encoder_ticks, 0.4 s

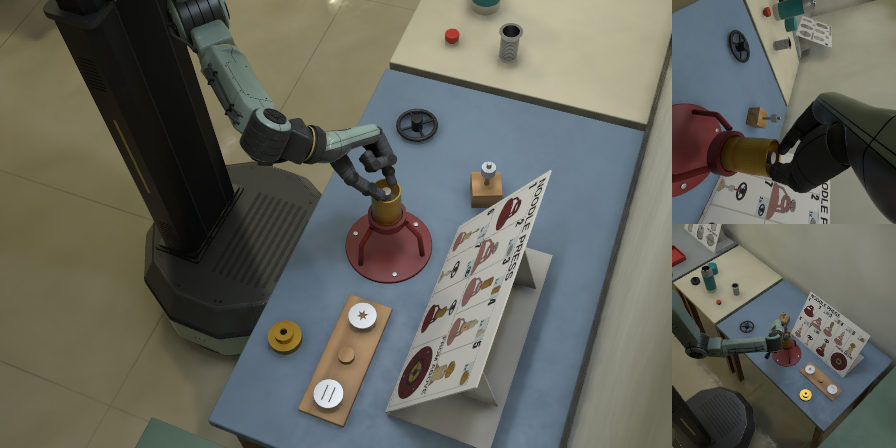R joints 41 3 96 53 -86 -131, 544 -163 210, 66 -12 -74, 19 98 2, 7, tips 20 38 149, 21 74 151, 8 54 76, -13 51 67. Torso joints 827. Base. Camera 903 -930 1388, -29 47 -84, 91 41 -8
2509,2077,3143,2649,1073,553,7,20,38,149,21,74,151,8,54,76,-13,51,67,827,0,0,2048

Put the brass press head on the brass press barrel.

2562,2059,3221,2640,1064,607,26,20,23,149,19,88,150,8,50,84,-13,50,75,827,0,0,2048
